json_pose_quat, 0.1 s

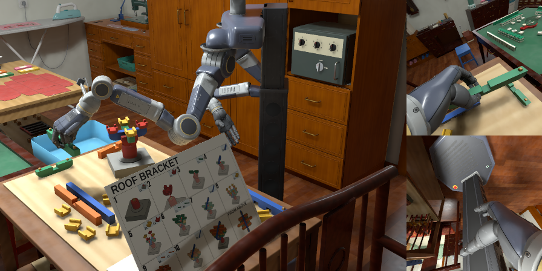R 85 -82 763, -42 90 -13, -31 -27 -91, 96, tips 15 -12 123, 21 106 124, 4 106 125, -13 107 122, -28 104 102. L 558 527 979, 25 -23 -94, -69 -72 -1, 14, tips 15 -33 124, 23 -62 125, 6 -62 125, -10 -41 57, -22 -41 52. Base. Camera -142 1844 1606, 16 -90 -40, -99 -16 -3
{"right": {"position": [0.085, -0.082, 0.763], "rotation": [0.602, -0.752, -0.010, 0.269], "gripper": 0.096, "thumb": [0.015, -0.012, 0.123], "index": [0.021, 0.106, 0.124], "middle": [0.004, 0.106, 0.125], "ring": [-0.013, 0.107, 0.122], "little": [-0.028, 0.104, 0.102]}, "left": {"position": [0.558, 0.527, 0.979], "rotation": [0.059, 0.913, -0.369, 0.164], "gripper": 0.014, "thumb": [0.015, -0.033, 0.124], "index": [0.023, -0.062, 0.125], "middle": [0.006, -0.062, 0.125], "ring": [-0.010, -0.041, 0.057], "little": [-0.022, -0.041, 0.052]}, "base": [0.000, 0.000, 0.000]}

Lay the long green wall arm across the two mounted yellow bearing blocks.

{"left": {"position": [0.507, 0.483, 1.016], "rotation": [0.073, 0.897, -0.406, 0.159], "gripper": 0.001, "thumb": [0.016, -0.057, 0.115], "index": [0.022, -0.051, 0.121], "middle": [0.005, -0.049, 0.120], "ring": [-0.010, -0.043, 0.056], "little": [-0.021, -0.042, 0.051]}}
